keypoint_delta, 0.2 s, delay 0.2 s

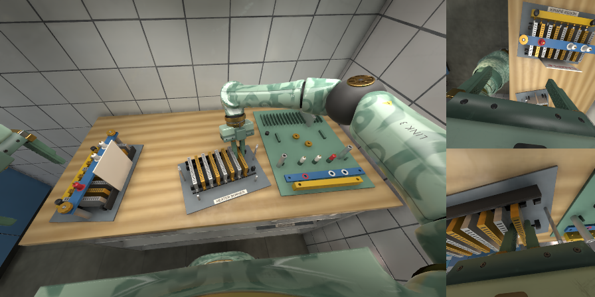R 60 457 323, 14 90 -40, 95 0 33, 17. L -363 269 115, 0 100 1, 8 -1 100, 110. Base. Camera 517, 0 79 61, 100 0 0

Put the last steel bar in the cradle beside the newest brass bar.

R502474501501501500501501500 L500500500 B500500500
